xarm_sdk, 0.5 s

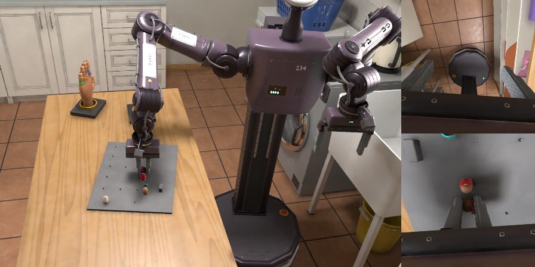R 348 -499 905, -1 0 -100, 6 -100 0, 18. L 538 61 1184, 0 0 -100, 0 -100 0, 110. Base. Camera 1379 -353 1829, -81 3 -59, 0 100 6
right.set_servo_cartesian([347.7, -499.2, 905.5, 179.9, 0.3, 3.3])
right.set_gripper_position(141)
left.set_servo_cartesian([538.4, 60.6, 1183.9, -179.9, 0.1, 0.0])
left.set_gripper_position(850)
base.move(0.0, 0.0, 0.0)

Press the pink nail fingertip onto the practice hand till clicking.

right.set_servo_cartesian([344.8, -505.8, 929.3, 180.0, 0.4, 2.8])
right.set_gripper_position(0)
left.set_servo_cartesian([538.5, 60.6, 1183.9, -179.9, 0.1, 0.0])
base.move(-0.1, 0.0, 0.0)
